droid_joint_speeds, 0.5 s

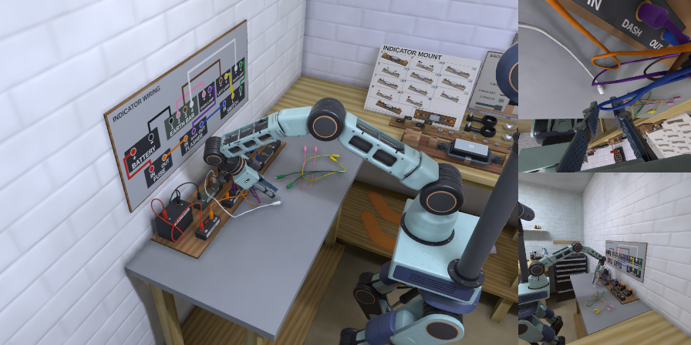R joints -6 59 6 63 -24 96 -22, 519 -24 61, -52 -42 -75, 61 -79 2, 28. Torso joints 340. Base. Camera 147 967 1009, 31 -71 -63, -92 -40 0

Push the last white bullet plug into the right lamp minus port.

[-0.03, 0.12, -0.01, -0.14, -0.03, 0.13, -0.07, 0.80, 0.000, 0.000, 0.000, 0.000]
